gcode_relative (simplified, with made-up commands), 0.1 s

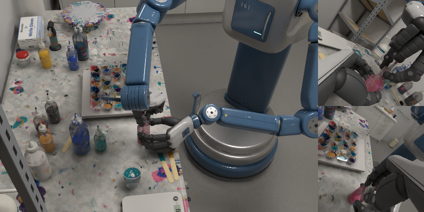R 802 -99 149, 0 0 -100, -94 -34 0, 16, tips 21 47 176, 34 83 177, 9 85 178, -14 61 79, -31 59 72. L 798 -94 80, 42 -88 -22, -91 -42 -4, 43, tips 25 -33 177, 30 -98 179, 6 -97 178, -18 -96 173, -39 -91 155. Camera 1487 470 1180, -55 -40 -73, -61 79 3

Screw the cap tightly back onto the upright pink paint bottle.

T1 G91 G1 X-0.4 Y0.4 Z5.1 A0.0 B0.0 C0.0 S0.8
T2 G91 G1 X-0.5 Y0.0 Z0.2 A0.0 B0.0 C0.0 S28.4
T2 M100 (thumb) -0.8 -1.0 0.3
